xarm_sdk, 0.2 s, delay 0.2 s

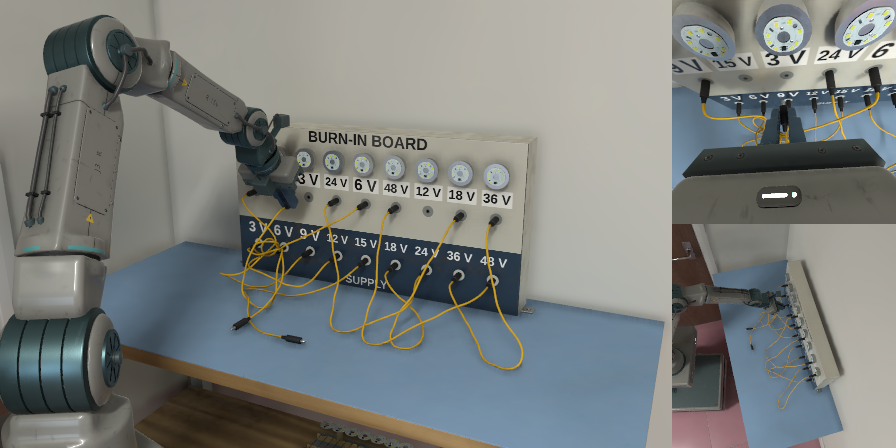R 678 249 193, 62 16 -76, 25 -97 0, 11. Base. Camera -253 -696 545, 72 63 -29, 66 -75 -2
arm.set_servo_cartesian([677.9, 249.0, 193.4, -179.7, -40.1, 14.4])
arm.set_gripper_position(85)
base.move(0.0, 0.0, 0.0)

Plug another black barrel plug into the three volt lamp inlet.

arm.set_servo_cartesian([693.1, 246.0, 194.9, -180.2, -39.8, 13.6])
arm.set_gripper_position(0)
